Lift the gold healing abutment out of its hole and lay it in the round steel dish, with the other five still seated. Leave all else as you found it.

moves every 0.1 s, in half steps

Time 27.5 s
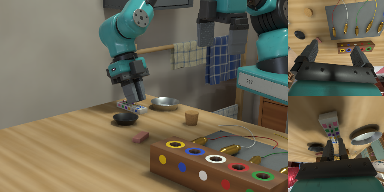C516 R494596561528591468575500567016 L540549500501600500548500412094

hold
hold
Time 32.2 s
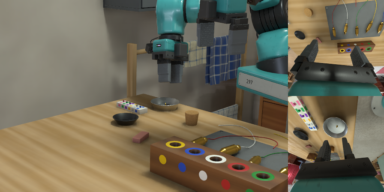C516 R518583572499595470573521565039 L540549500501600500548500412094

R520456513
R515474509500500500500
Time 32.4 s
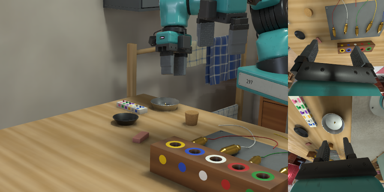C516 R520579573499595470573521565040 L540549500501600500548500412094

R509488504
hold
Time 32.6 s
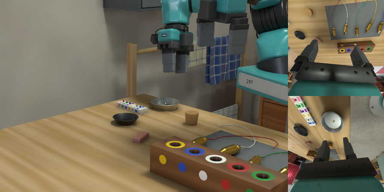C516 R520578573499595470573521565040 L540549500501600500548500412094

hold
hold
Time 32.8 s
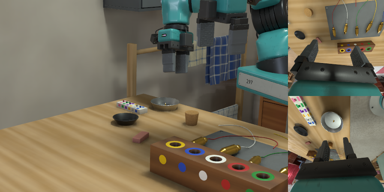C516 R520578573499595470573521565040 L540549500501600500548500412094

hold
hold
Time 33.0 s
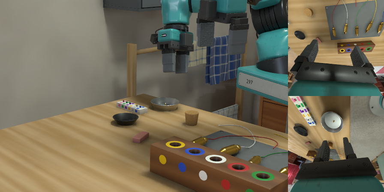C516 R520578573499595470573521565040 L540549500501600500548500412094

hold
hold
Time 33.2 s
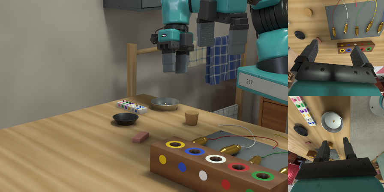C516 R520578573499595470573521565040 L540549500501600500548500412094

done
